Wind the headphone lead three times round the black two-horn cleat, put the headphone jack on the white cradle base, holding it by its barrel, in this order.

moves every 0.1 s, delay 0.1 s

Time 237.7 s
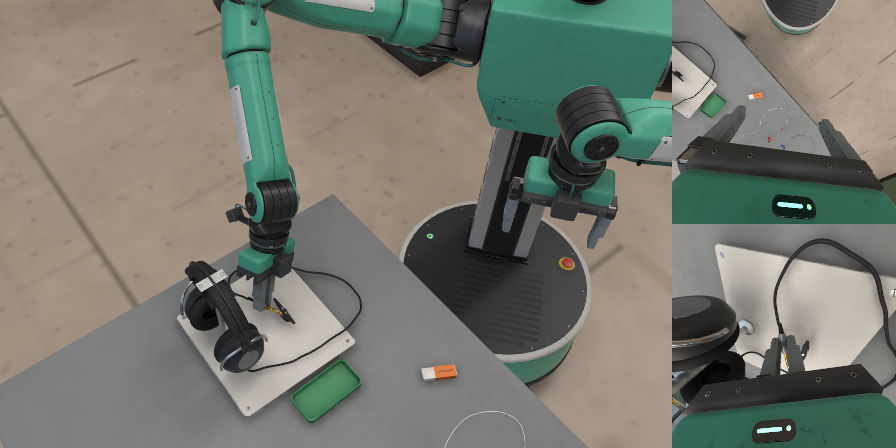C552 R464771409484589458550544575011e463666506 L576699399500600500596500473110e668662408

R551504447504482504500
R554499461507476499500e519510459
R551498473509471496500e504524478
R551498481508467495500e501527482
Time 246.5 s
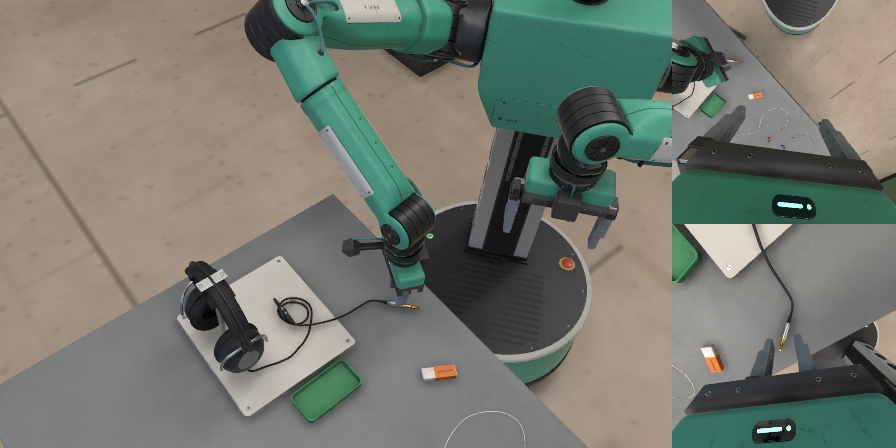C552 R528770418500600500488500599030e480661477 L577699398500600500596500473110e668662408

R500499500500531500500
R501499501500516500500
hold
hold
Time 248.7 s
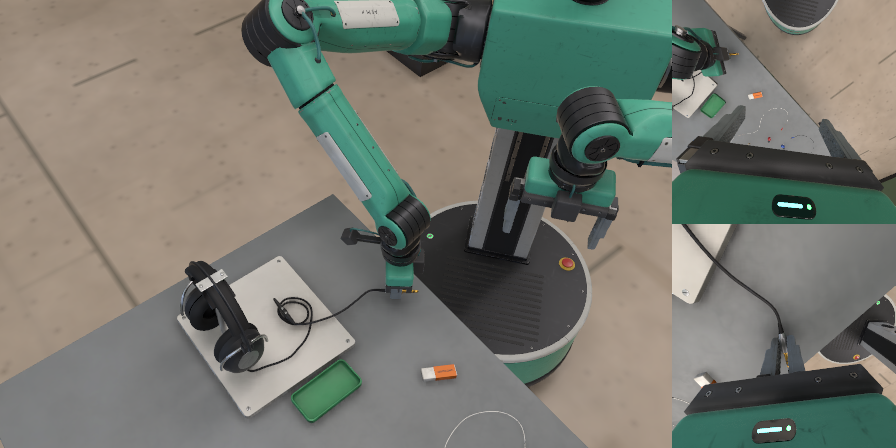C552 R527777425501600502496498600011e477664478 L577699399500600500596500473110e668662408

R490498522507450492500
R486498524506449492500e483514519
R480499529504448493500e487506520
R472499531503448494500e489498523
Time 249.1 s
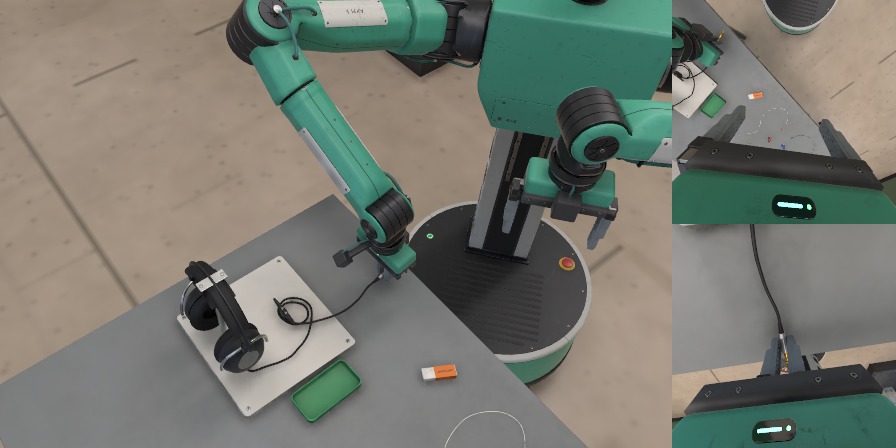C552 R522776435505599515428493569011e469670486 L576699398500600500596500473110e668662408

R465498531502449495500e492490525
R457499530502450496500e489494531
R450499529502453497500e484505540
R445499526501461498500e481514549
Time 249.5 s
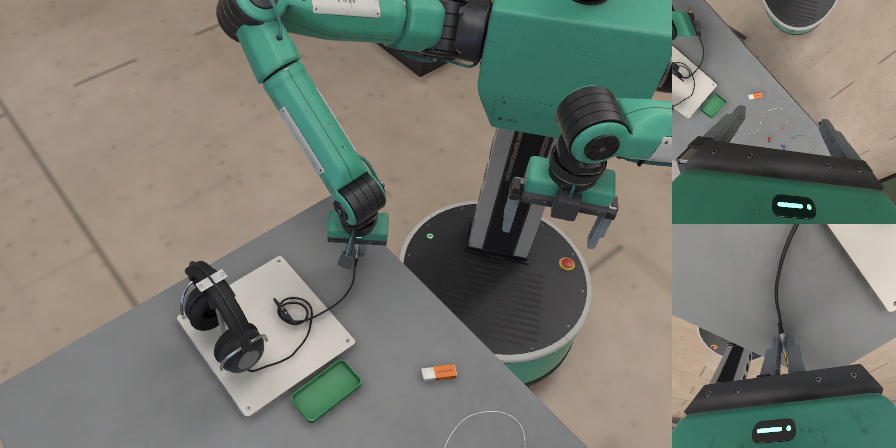C552 R507776448499598520400499498011e464668500 L577699399500600500596500473110e668662408

R442499522500470498500
R441499519497478498500
R443499516495483499500e487534561
R443499516494486499500e491547564
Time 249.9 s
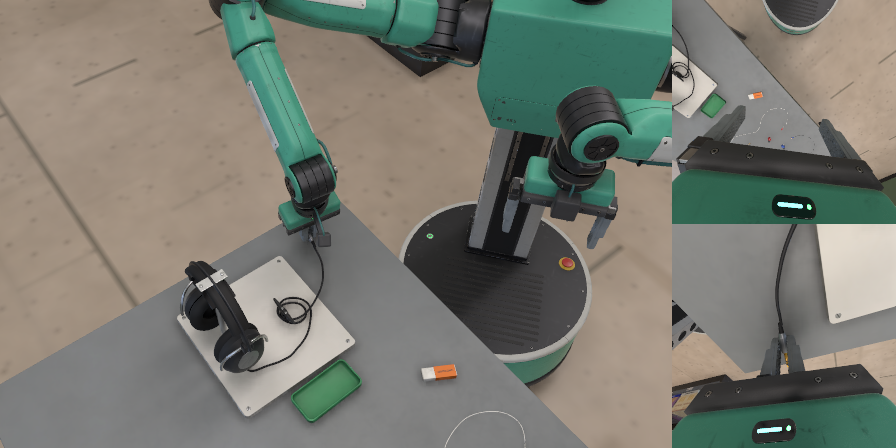C552 R481776459494598517412503452011e456676525 L576699399500600500596500473110e668662408

R442499519494489498500e497562565
R446500522495491498500e505574559
R451500525496493499500
R452499528497495499500
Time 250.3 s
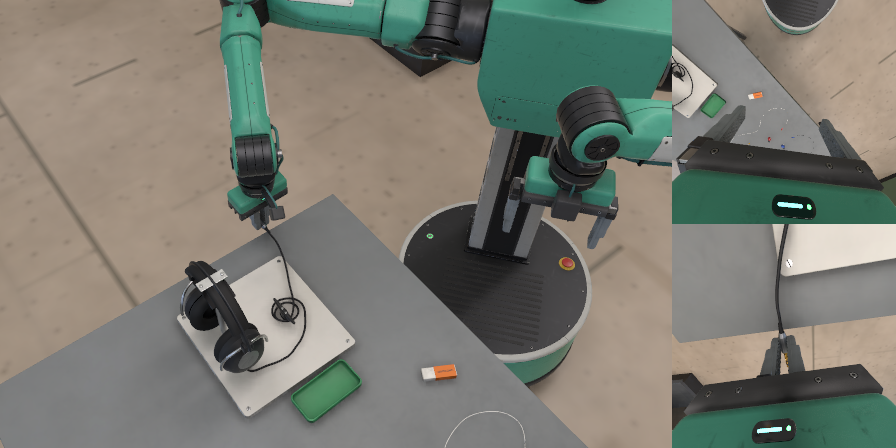C552 R457776467496600507423501437011e455704555 L576699399500600500596500473110e668662408

R449498533497496498500
R446499529497494498500
R444499519497490499500
R454498503499477501500
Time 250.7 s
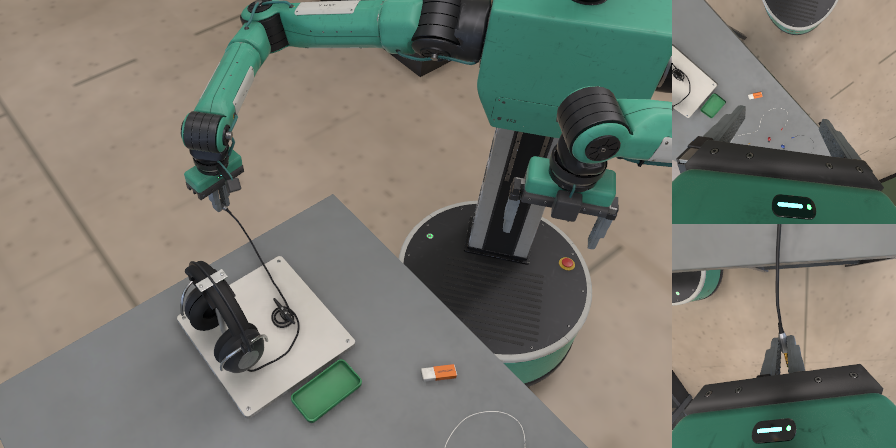C552 R435776479500600501429501430010e463727568 L577699399500600500596500473110e668662408

R470497486501461504500e485464480
R484496474501452505500e483453474
R492497469501449505500e485448470
R496497467499448505500
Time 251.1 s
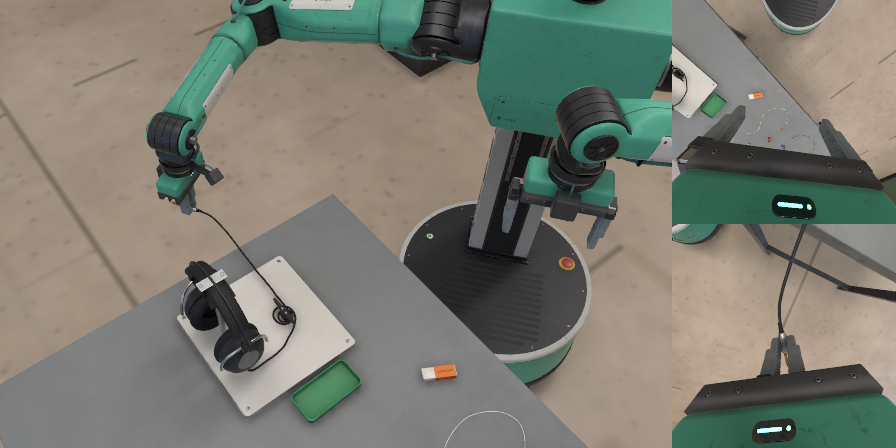C552 R421776475496600501474500404010e458715561 L576699398500600500596500473110e668662408

R499496464497448503500
R504497463496449503500
R508497463495449504500e498472473
R514496462494449507500
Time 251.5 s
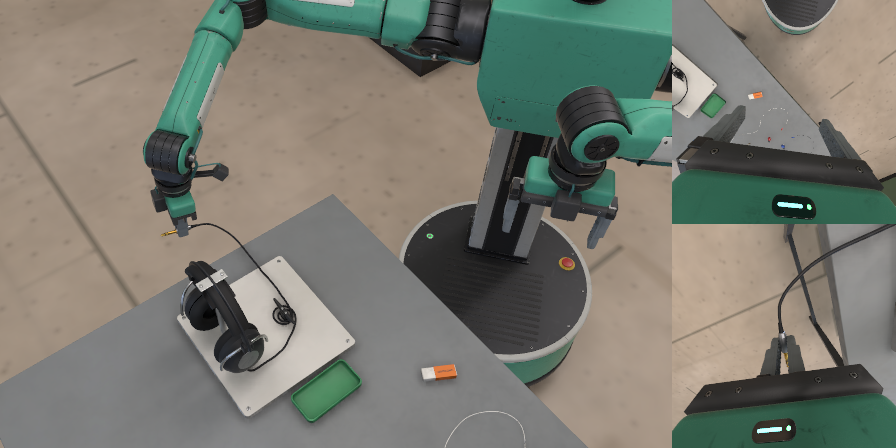C552 R420776459492600494550499413011e454694547 L576699399500600500596500473110e668662408

R521496461494449510500
R531496460496452516500
R540495459496456522500
R545495459496462523500e503480471
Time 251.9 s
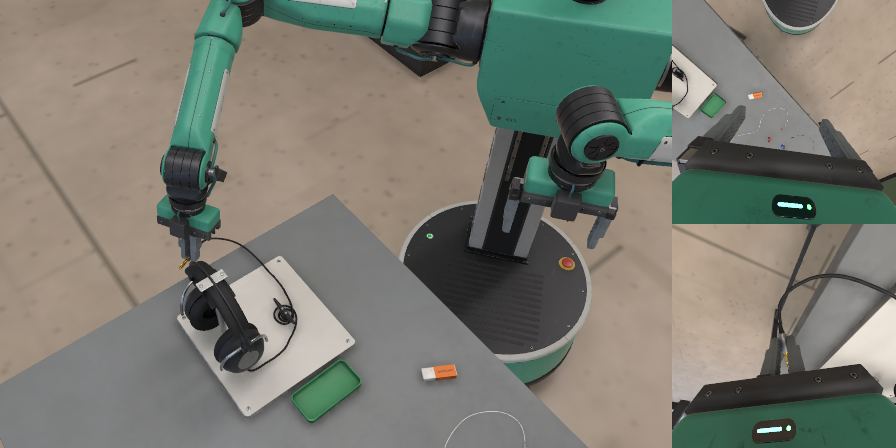C552 R428776442486597480596508472010e454687538 L576699399500600500596500473110e668662408

R548496458496467520500e506475460
R547497456496473516500e514461443
R545497454496479511500e525452428
R543498452497484507500e532459425
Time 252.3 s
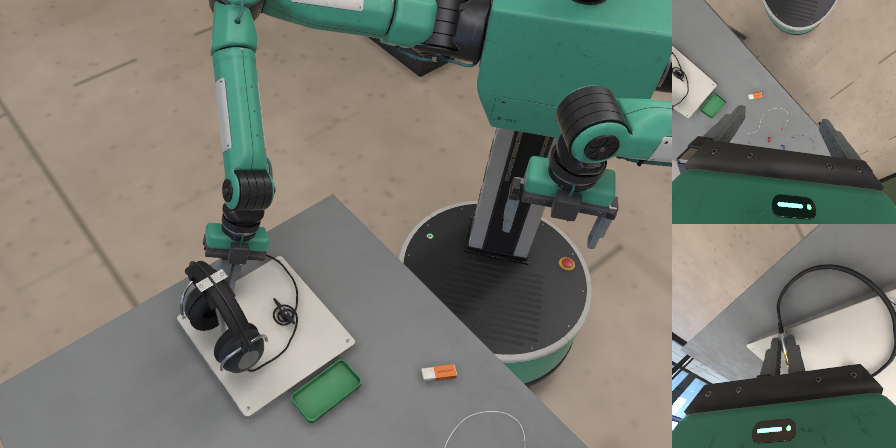C552 R447775423471589464591538519010e457675521 L576699399500600500596500473110e668662408

R541498451498487504500e529479435
R540498451498490502500
R540498452497493500500e519506455
R543497454498499495500e518509460
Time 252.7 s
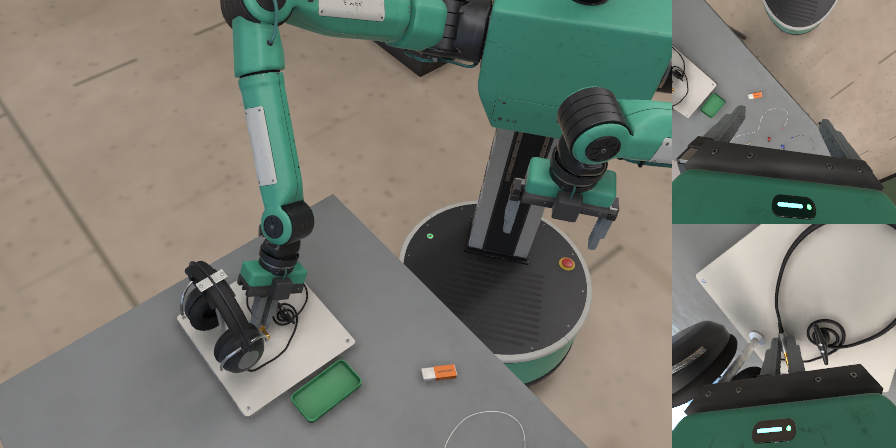C552 R465774401473585456582545536010e469663493 L577699398500600500596500473110e668662408

R547496457500505488500e520508462
R553495464501505484500e518508468
R559494473501502483500e512510477
R563494487500496483500e504511488
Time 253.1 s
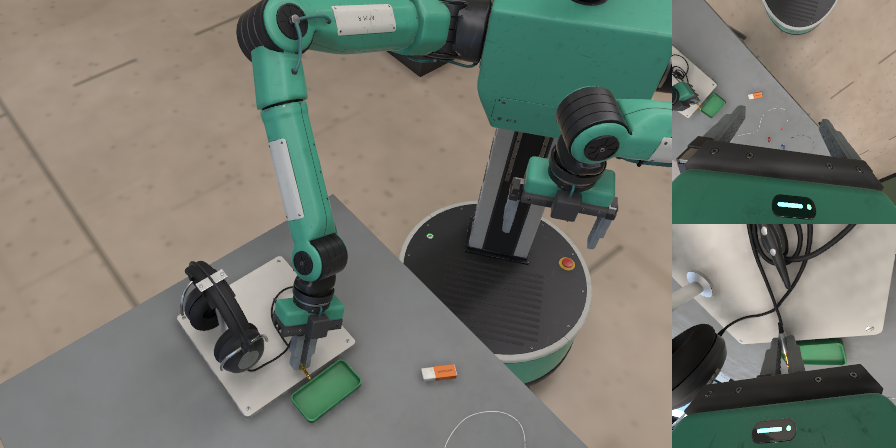C552 R486774382484588456588532534010e477666477 L576699398500600500596500473110e668662408

R565494500498491483500e496512498
R561495518500489487500e494507504
R554497534504489492500e496499506
R543500548512491499500e501493503
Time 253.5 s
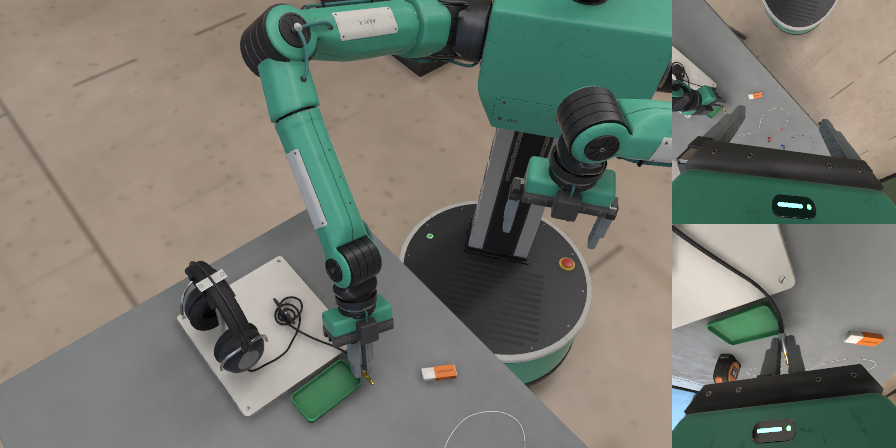C552 R513772381509589456590512543010e477669475 L576699399500600500596500473110e668662408

R532504559521493506500e504495498
R523507563525494510500e505499494
R516509561524494511500e504506491
R511509551518494509500e501509493
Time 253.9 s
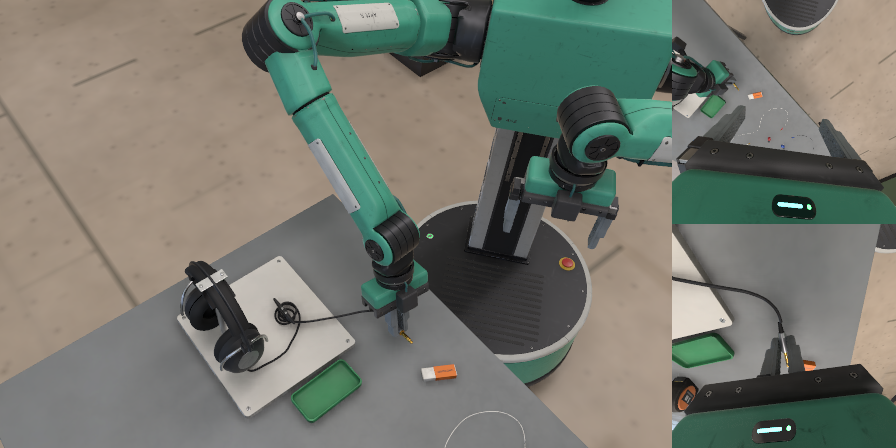C552 R528774404508598481584503554010e478666475 L577699399500600500596500473110e668662408

R509509539511494505500e501507495
R506510527505495502500e502504496
R505510516501495501500e501505496
R504507508500496501500
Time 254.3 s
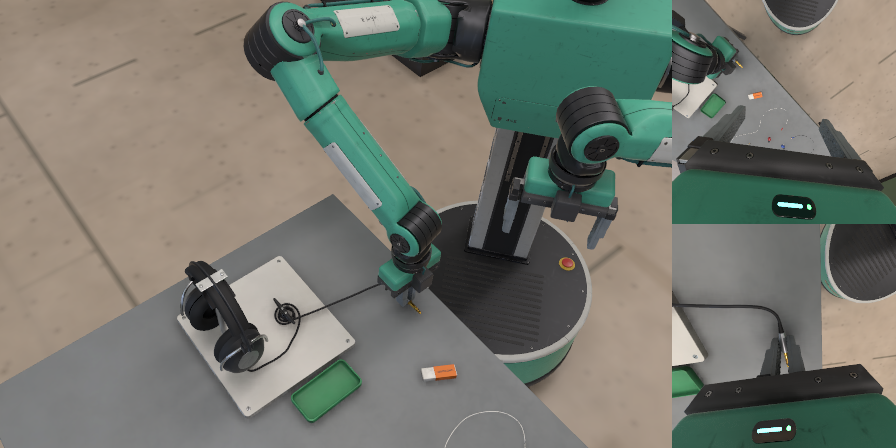C552 R532779421500600500579500562010e479668473 L576699399500600500596500473110e668662408

R502503504
hold
hold
R501499501500500500520
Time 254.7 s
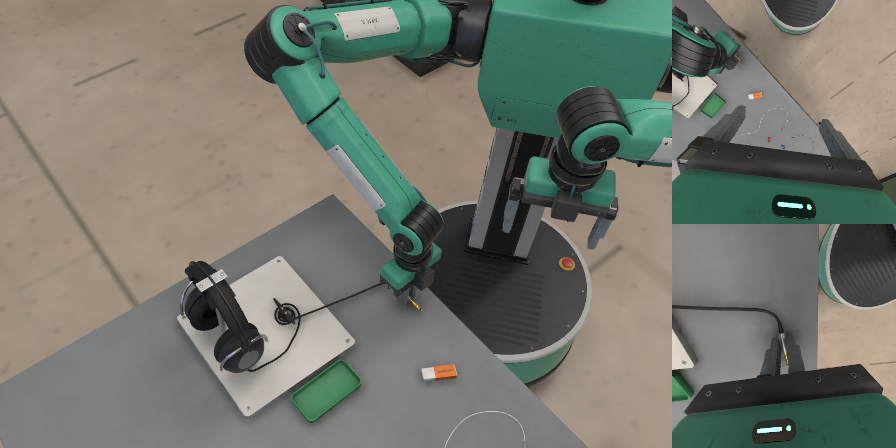C552 R533781423500600500576500565010e479669473 L576699398500600500596500473110e668662408

hold
hold
hold
hold
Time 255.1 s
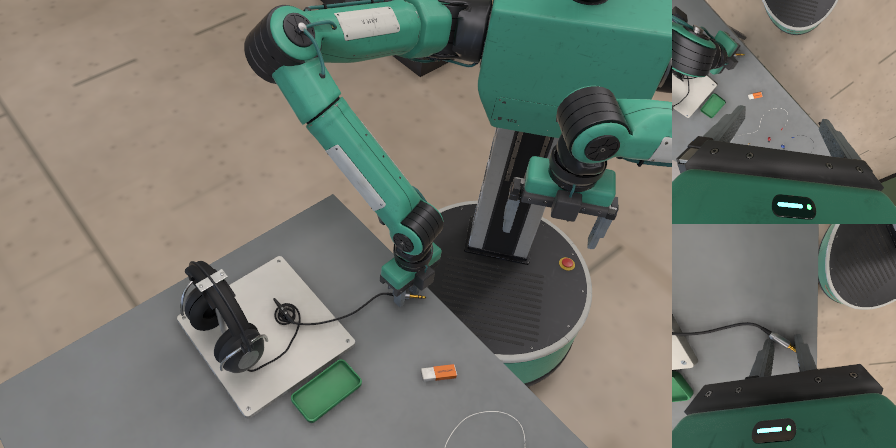C552 R533781423500600500576500565030e479669473 L577699399500600500596500473110e668662408

hold
hold
R501491500500505500500
R501479500500514500500
R501477501500528500500
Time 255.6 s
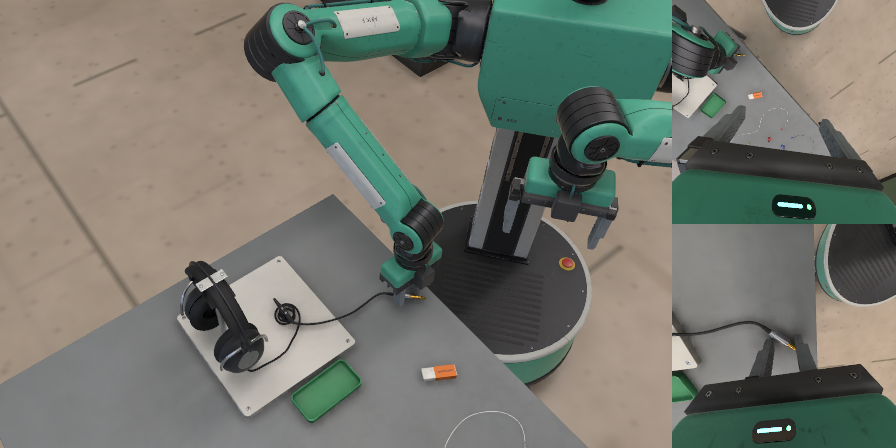C552 R533779423500600500580500560030e479668473 L576699398500600500596500473110e668662408

R501485501500544500500
R501492500500554500500
R501495500501556501500e499501500
R501496501501557501500e495508501
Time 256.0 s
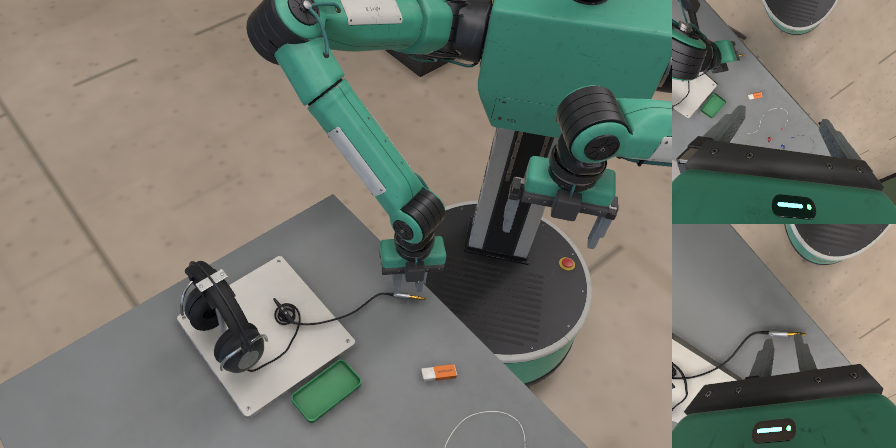C552 R533773423500600500600500496030e481661475 L577699399500600500596500473110e668662408

R500496501500557500500
R500496501500556500500e503495499
R501497500500556501500e499503499
R501497500500556501500
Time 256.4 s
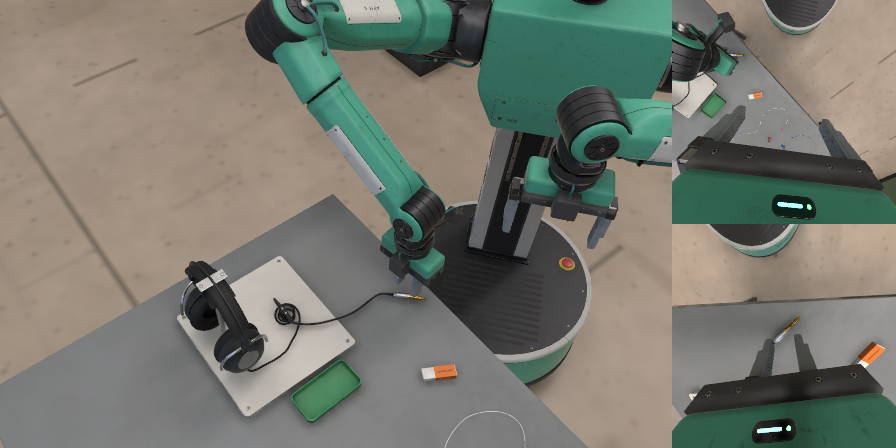C552 R533771423500600500562500422030e480661476 L576699399500600500596500473110e668662408

R501498500500557500500e502497499
R501497500500556500500e498503500
R500498501500556501500e498504500
R500498501500556501500
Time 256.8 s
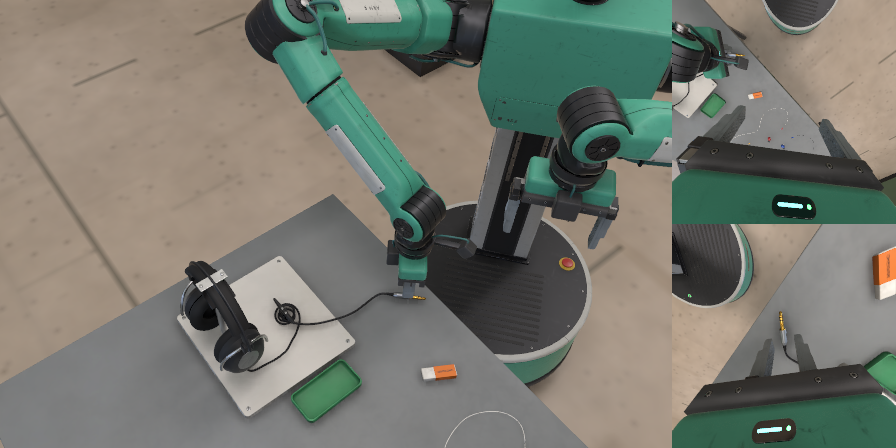C552 R533771422500600500481500402030e480661476 L577699398500600500596500473110e668662408

R501498500500557500500e499503499
R502498500500556500500e497505499
R500499501500556501500
R500498501500557501500e500502499
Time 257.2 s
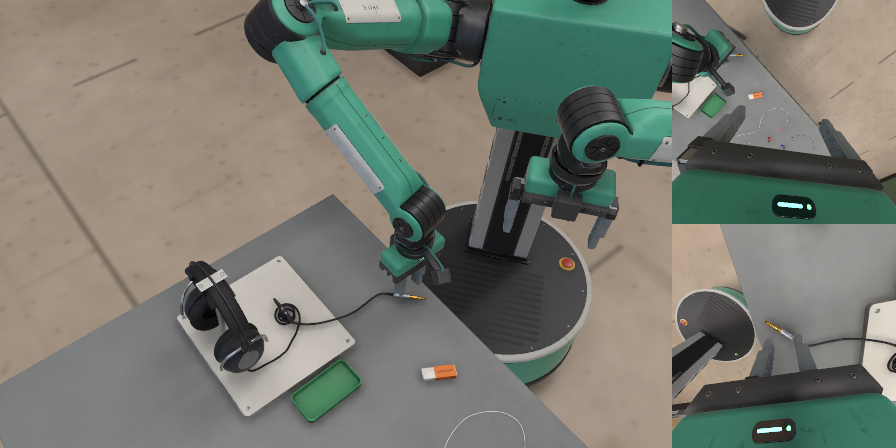C552 R533771422500600500413500451030e479661476 L576699399500600500596500473110e668662408

R502498501500557500500e497506500
R501499501500556500500e502500498
R500498500500556501500e499503499
R501498500500556501500e499504499
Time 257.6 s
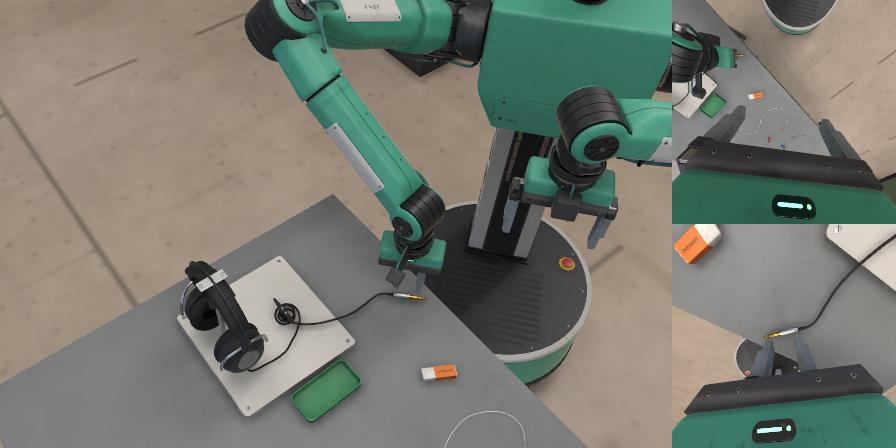C552 R533770422500600500406500534030e480661477 L576699399500600500596500473110e668662408

R500499500500557501500
R501499500500557500500e500502498
R501499501500557500500e497506499
R500500501501551500500
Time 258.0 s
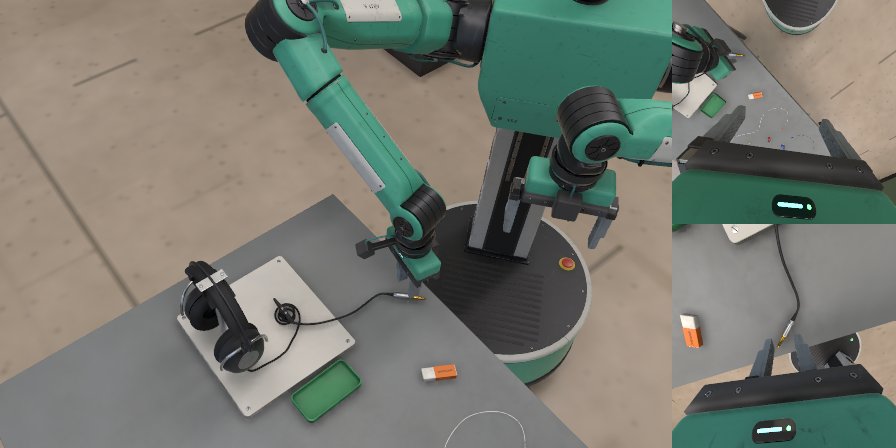C552 R533770422500600500465500594030e480661477 L577699398500600500596500473110e668662408

R501499500500541500500e506494497
R502498501500526501500
hold
R501499501500502500500
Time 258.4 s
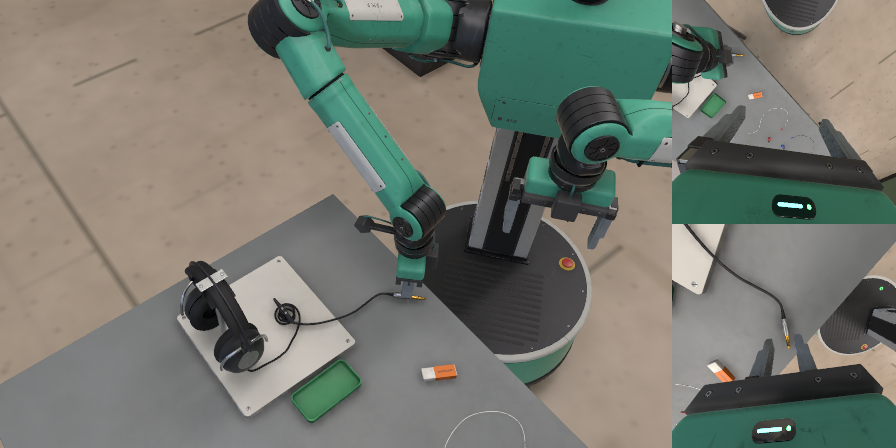C552 R533770422500600500517500599030e481659476 L577699399500600500596500473110e668662408

hold
R500499500500500500497
R499503502500501500500
R499509505500503500500
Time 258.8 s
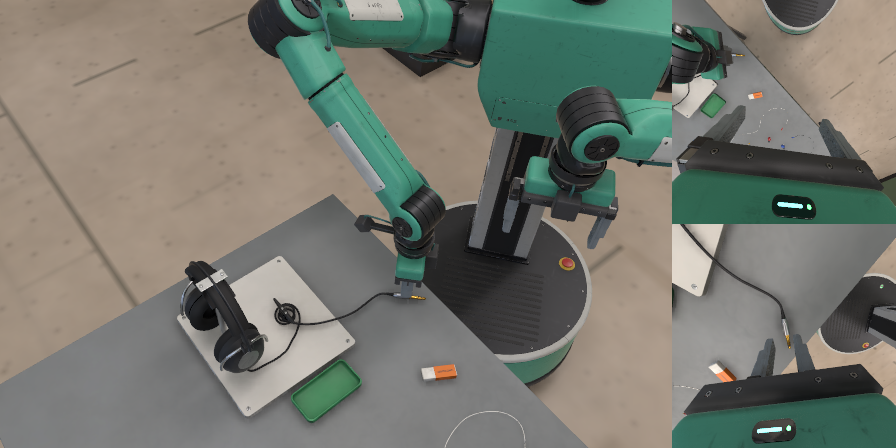C552 R533770422500600500518500598027e481659476 L576699399500600500596500473110e668662408

R498514506500504500500
R499516504500503500500e499511493
R500515502e500512492
R501513501e502509492
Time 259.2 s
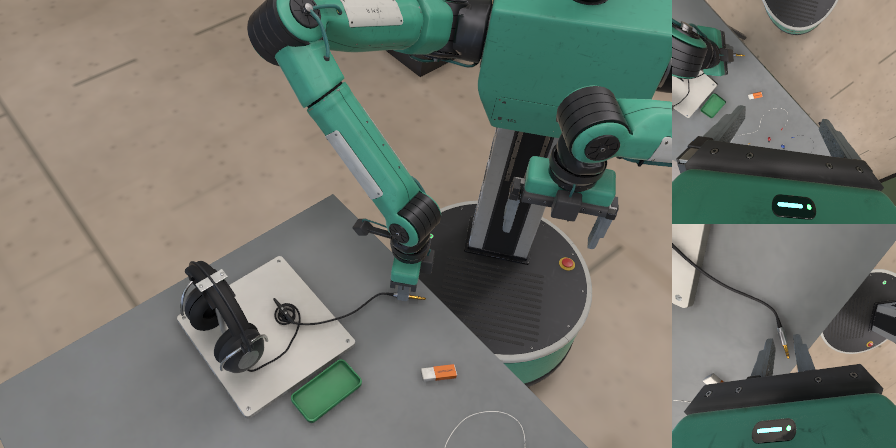C552 R532777424500600500522500598027e481661475 L576699399500600500596500473110e668662408

R501510501e502508493
R501507501500500500473e501507495
R501504501e500506496
hold
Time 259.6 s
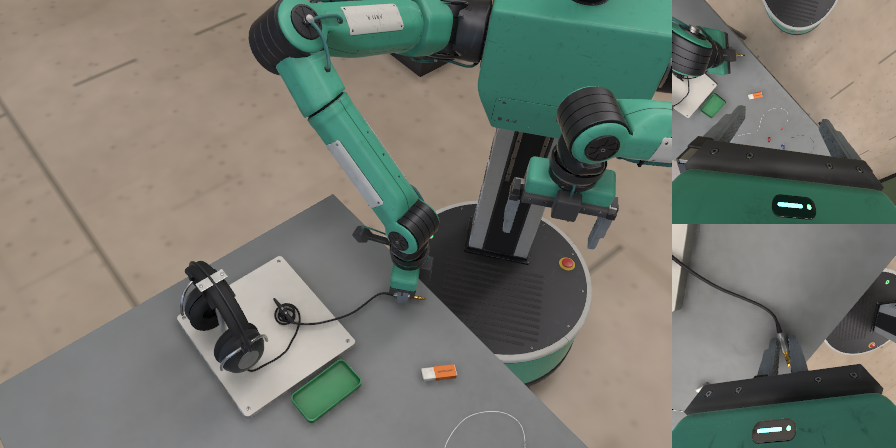C552 R532781424500600500522500598011e481664472 L577699399500600500596500473110e668662408

hold
hold
hold
R500492510500492500500
R500484519500482500500
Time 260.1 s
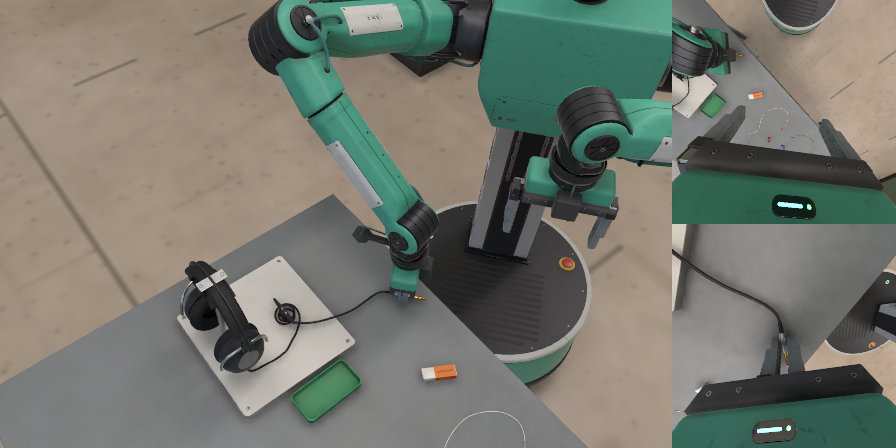C552 R532781424500600500522500598011e481665472 L577699399500600500596500473110e668662408

R498485525500469498500
R495492528501456496500e480507524
R491497530501450495500e476513528
R488499533501451496500e476513531
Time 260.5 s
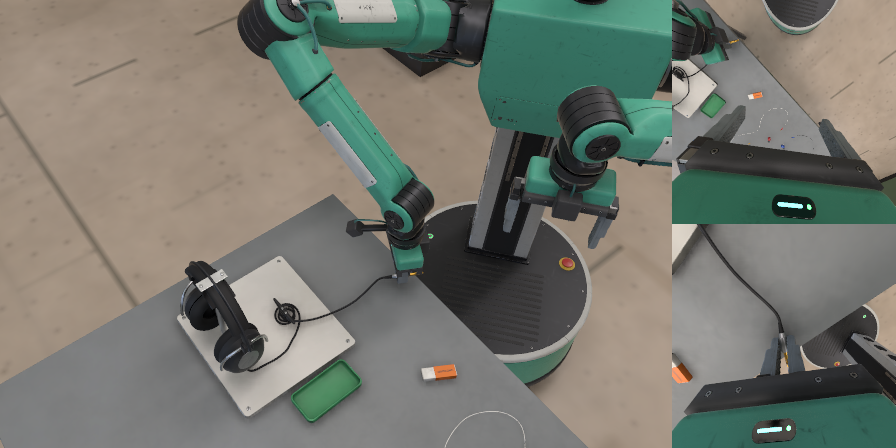C552 R530776434503600501477499597011e475663482 L577699399500600500596500473110e668662408

R481499539500458497500
R473499544499466499500
R468498544499473500500
R465498542500477501500
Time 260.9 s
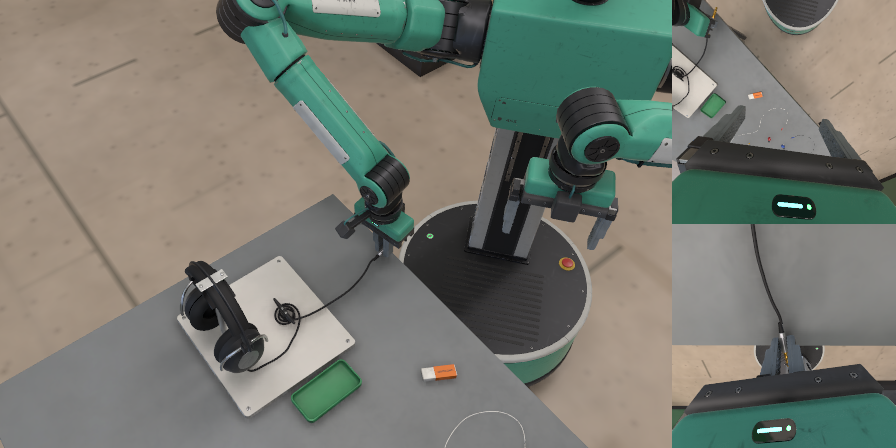C552 R521776450505600504423502564011e463668501 L576699398500600500596500473110e668662408

R461499539501479502500
R459499534501481502500e485532569
R468499524500485501500e491534556
R477500516500489501500
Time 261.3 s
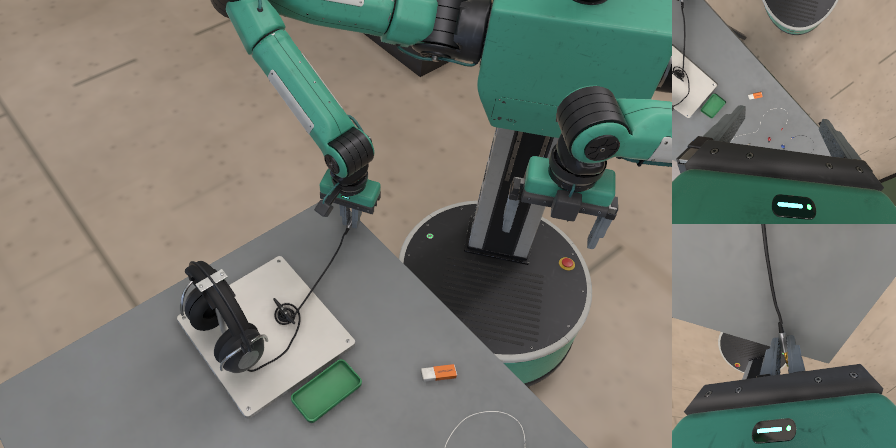C552 R504776467503600505406501535011e455679532 L576699399500600500596500473110e668662408

R481499512500491501500
R482498510500492501500
R481499511500492501500e505567538
R473499512500488501500e513581541
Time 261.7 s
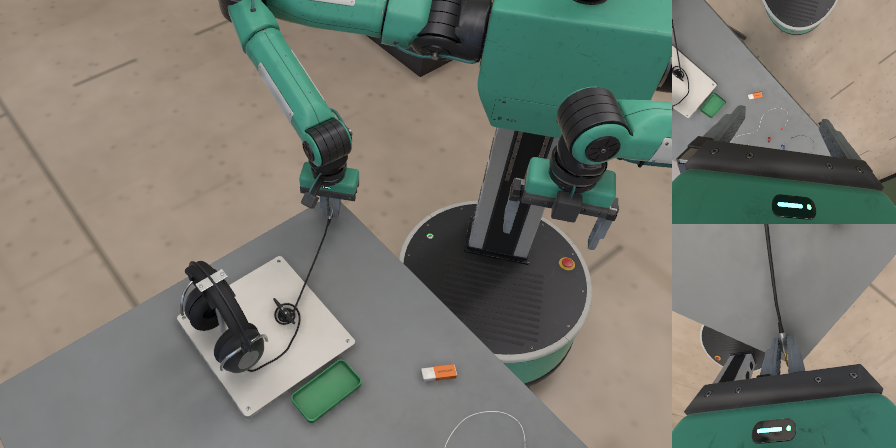C552 R495776472502600505402501520011e454696550 L577699398500600500596500473110e668662408

R463499514500484501500
R455499513500480501500
R449499506500475502500
R447498497500469502500
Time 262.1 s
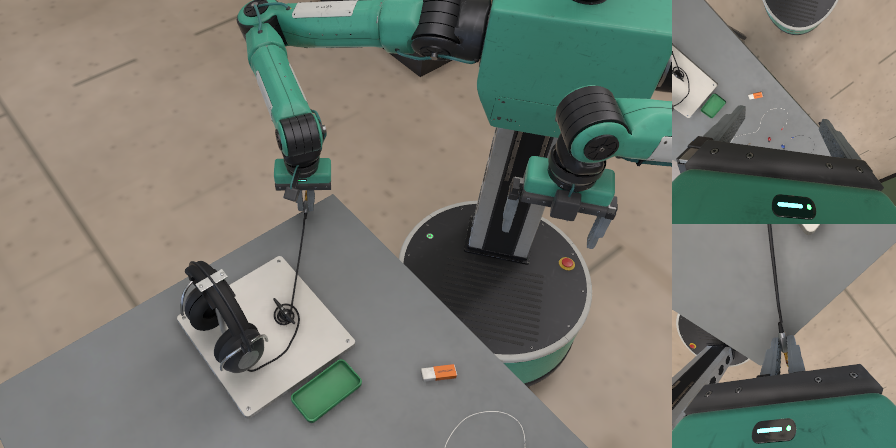C552 R480776477501600503400501496011e462727567 L576699399500600500596500473110e668662408

R451498485500461502500
R458498474501454503500 L501499501
R468496467502451503500
R480494463502450502500e482412448
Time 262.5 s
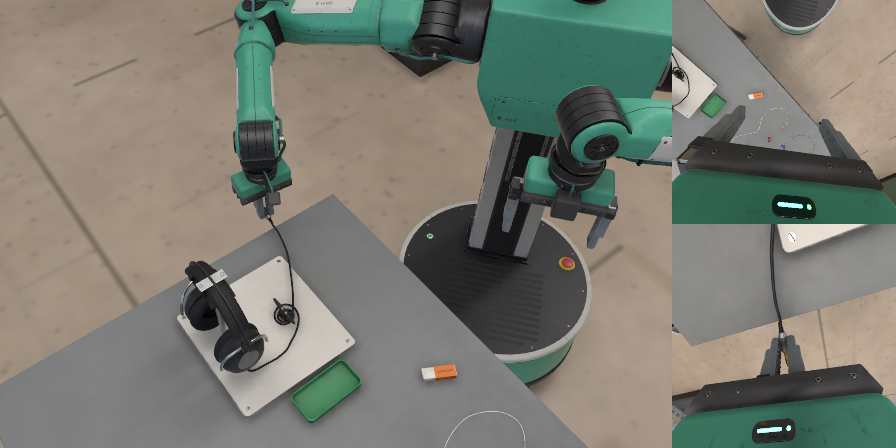C552 R460777471497600503418499442011e459719562 L576699399500600500596500473110e668662408

R492493461502449500500e491414441
R502493459501449499500e500433439
R511494456500449498500e504454442
R516494455499452497500e506471446
